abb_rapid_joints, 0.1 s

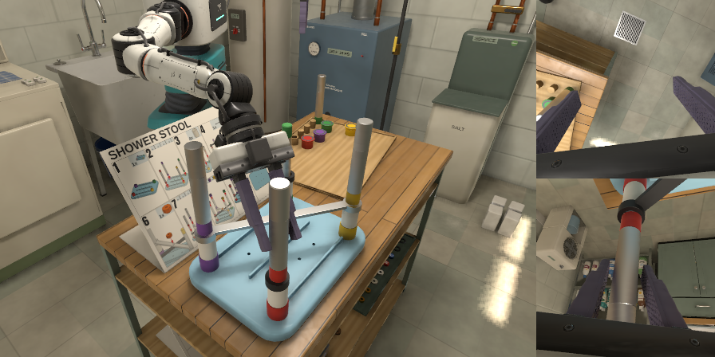R joints 82 83 -84 52 72 -50 29, 460 -853 226, 40 -53 -75, 80 60 0, 44. L joints -30 129 42 103 123 -86 36, 420 308 340, 0 0 -100, 0 100 0, 128. Torso joints 392. Base. Camera 504 -1269 618, -12 82 -55, 99 15 0
T_ROB_R: MoveAbsJ [82.3,82.7,-84.2,51.9,71.6,-50.0,29.1], vmax, fine, tool0;
T_ROB_R: g_MoveTo 44.1;
T_ROB_L: MoveAbsJ [-30.4,129.5,41.5,103.5,123.3,-86.1,36.3], vmax, fine, tool0;
T_ROB_L: g_MoveTo 128.0;
Set_torso [392.4];
Set_base [0.0,0.0,0.0];

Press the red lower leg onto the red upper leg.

T_ROB_R: MoveAbsJ [82.3,82.6,-84.2,51.8,71.6,-50.1,29.1], vmax, fine, tool0;
T_ROB_R: g_MoveTo 44.8;
Set_base [0.0,0.1,0.0];
